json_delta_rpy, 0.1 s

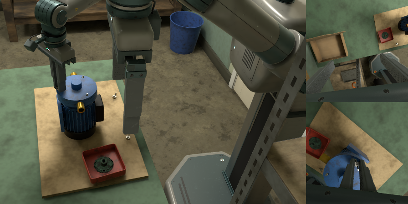R 754 5 1042, 0 0 -100, 57 -82 0, 13. L 620 453 1374, 0 0 -100, 0 -100 0, 128. Camera 698 886 1761, -21 -72 -66, -97 20 9

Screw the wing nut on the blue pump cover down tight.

{"right": {"rotation": {"roll": 0.0, "pitch": 0.0, "yaw": -11.8}, "grip": 0.00}}
